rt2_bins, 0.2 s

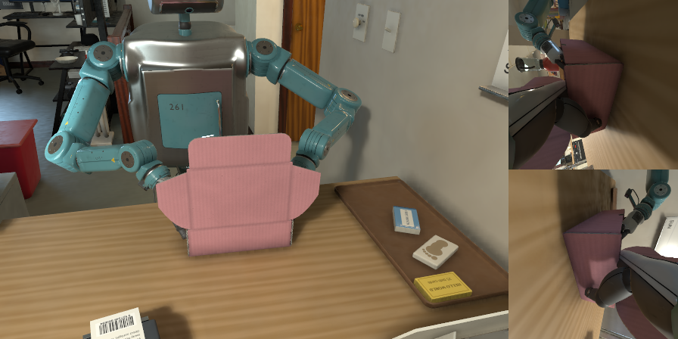R 611 -35 29, 70 -1 -71, 3 100 2, 3, tips 14 40 122, 19 58 123, 4 59 124. L 614 199 29, 71 1 -71, -1 100 0, 4, tips 14 -40 122, 19 -58 123, 4 -59 123. Base. Camera 1363 -27 593, -87 17 -47, 18 98 1

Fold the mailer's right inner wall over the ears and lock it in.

0 127 127 135 128 128 128 255 128 128 128 128 128 128 128 128 128 128 126 132 128 128 128 255 128 128 128 128 128 128 128 128 128 128 128 128
